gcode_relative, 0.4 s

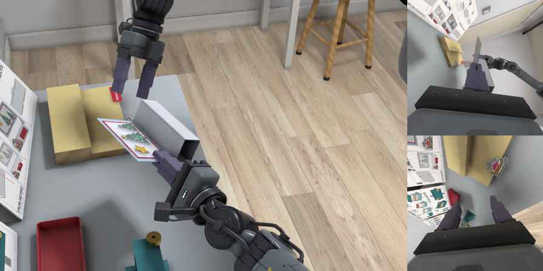R 452 -523 145, 37 50 -78, -73 -37 -58, 67. L 433 -244 187, 39 -92 0, -45 -20 87, 2. Camera 550 529 911, -19 -74 -65, -97 23 2

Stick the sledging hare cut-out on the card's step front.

T1 G91 G1 X7.1 Y-16.0 Z-34.2 A-23.3 B-7.2 C20.4 S66.6
T2 G91 G1 X-0.2 Y-10.7 Z-15.3 A-5.3 B11.4 C4.3 S0.5
